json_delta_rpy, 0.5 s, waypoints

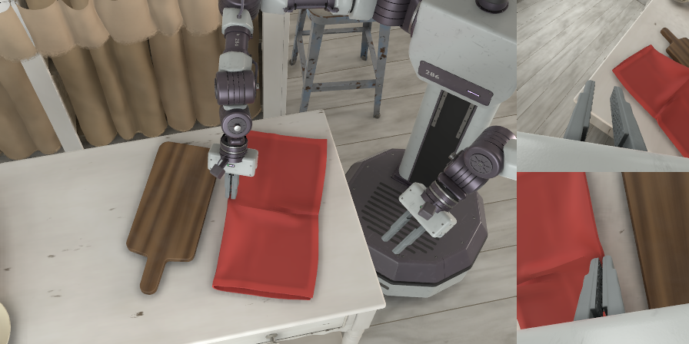R 586 -331 835, 37 15 -91, 39 -92 0, 3. L 558 61 968, 71 -29 -64, -38 -93 0, 24. Camera 1166 153 2175, -43 -30 -85, -55 83 -1

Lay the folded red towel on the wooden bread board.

{"right": {"position": {"x": 57.5, "y": -83.5, "z": 58.5}, "rotation": {"roll": 3.5, "pitch": -8.9, "yaw": -8.1}, "grip": 0.00}, "left": {"position": {"x": 0.1, "y": 0.0, "z": -0.1}}}
